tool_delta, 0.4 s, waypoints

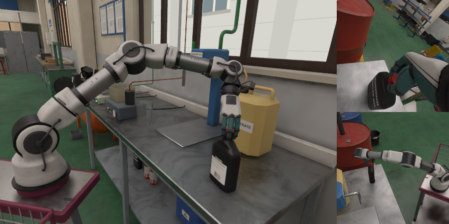R 234 293 669, 1 100 0, -21 0 -98, 26, tips 13 26 123, 23 61 124, 3 72 125, -13 65 122. Camera 508, 1 31 95, 100 -3 0

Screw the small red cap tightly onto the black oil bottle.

R499502513500499532485t506537484i497482493m501486496r501492497
